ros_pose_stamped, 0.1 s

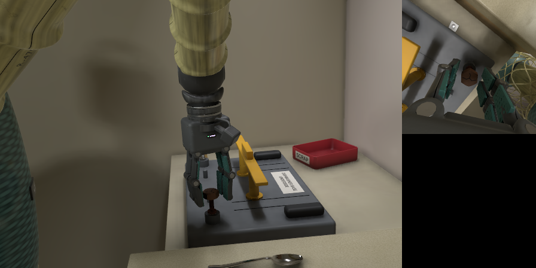R 526 -112 66, 0 0 -100, -100 -3 0, 46. Base. Camera 306 -788 380, 29 92 -27, 95 -32 -8
pose: {position: {x: 0.5260, y: -0.1115, z: 0.0657}, orientation: {x: -0.719, y: 0.696, z: 0.000, w: 0.001}}
gripper: {position: 0.0460}
base: {forward: 0.0000, left: 0.0000, turn_left: 0.000}

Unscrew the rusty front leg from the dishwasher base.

pose: {position: {x: 0.5254, y: -0.1112, z: 0.0655}, orientation: {x: -0.533, y: 0.846, z: 0.000, w: 0.001}}
